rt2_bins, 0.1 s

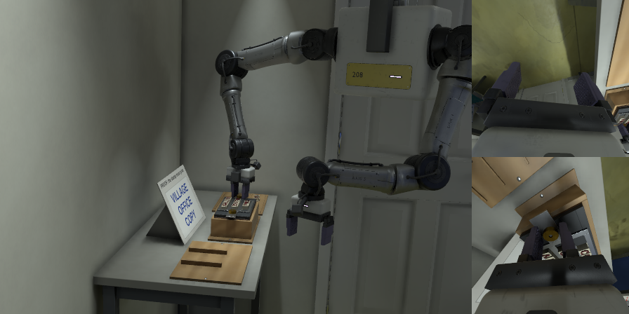R 122 -485 94, 0 0 -100, -18 98 0, 31. L 449 -2 139, 0 0 -100, 0 -100 0, 94. Base. Camera 1644 666 612, -78 -60 -19, -62 79 3

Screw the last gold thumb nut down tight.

0 128 128 128 128 128 170 170 128 128 128 128 128 128 0 128 128 128
